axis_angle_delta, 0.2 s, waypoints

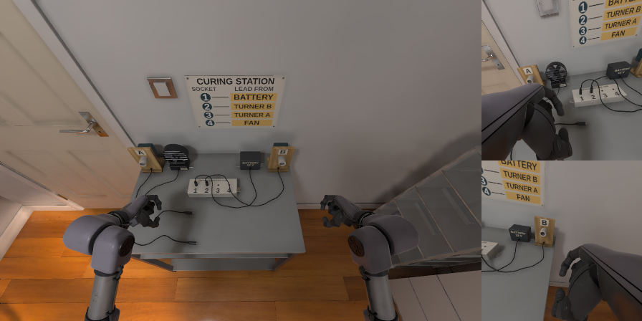R 456 -278 979, 3 41 -91, 96 -27 -9, 11, tips 15 28 108, 23 65 110, 5 43 74, -11 40 66, -27 37 60. L 455 275 979, 3 -41 -91, -96 -27 9, 11, tips 16 -28 108, 22 -64 109, 5 -44 74, -11 -40 66, -27 -38 60. Base. Head 0 54. Camera 233 0 1603, 58 0 -81, 0 -100 0

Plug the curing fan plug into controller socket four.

right position: 0.0 0.1 0.0; gripper: 1.1; thumb: 0.0 0.0 0.0; index: 0.0 0.0 0.0; middle: 0.0 0.0 0.0; ring: 0.0 0.0 0.0; little: 0.0 0.0 0.0
left position: 0.0 0.1 0.0; gripper: 1.1; thumb: 0.0 0.0 -0.1; index: 0.0 0.0 0.0; middle: 0.0 0.0 0.1; ring: 0.0 0.0 0.0; little: 0.0 0.0 0.0
base: 0.0 -3.9 0.0
head: -0.1 0.0
